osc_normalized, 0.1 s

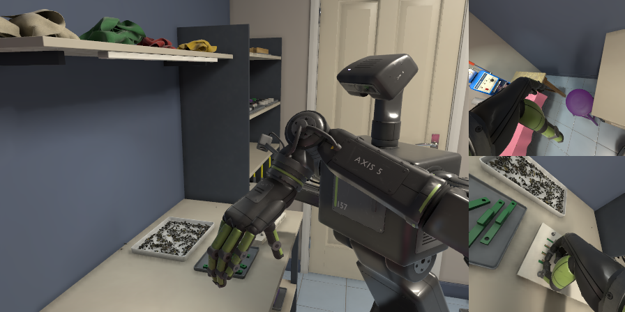R 55 -532 28, -5 10 -99, 52 -85 -11, 0, tips 18 39 107, 19 53 108, 6 44 66, -10 42 58, -22 41 53. L 488 134 362, 0 0 -100, -100 0 0, 96, tips 15 12 123, 21 -106 124, 4 -106 125, -13 -107 122, -28 -104 102. Base. Camera 748 575 662, -46 -85 -24, -88 48 -1

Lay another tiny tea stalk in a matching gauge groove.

[0.002, 0.003, -0.018, 0.009, 0.013, 0.028, 1.00, 0.000, 0.000, 0.000, 0.000, 0.000, 0.000, 0.000, 0.000, 0.000, 0.000, 0.000, 0.000, 0.000, 0.000, 0.000, 0.000, 0.000, 0.000, 0.000, 0.000, 0.000, -1.00, 0.000, 0.000, 0.000, 0.000, 0.000, 0.000, 0.000, 0.000, 0.000, 0.000, 0.000, 0.000, 0.000, 0.000, 0.000, 0.000, 0.000, 0.000]
